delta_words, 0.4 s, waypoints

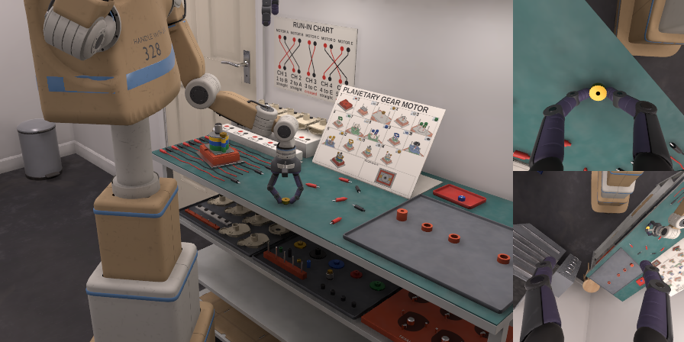R 28 170 1196, 0 100 0, 14 0 99, 126, tips 0 -74 146, 0 74 147. L 82 794 1597, 0 100 0, -100 0 5, 20, tips 0 18 145, 0 -19 146. Base. Camera 809, 0 40 92, 100 1 0

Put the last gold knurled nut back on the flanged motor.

R right 0 L up 6 close 15t500485494i500521492 B500500500
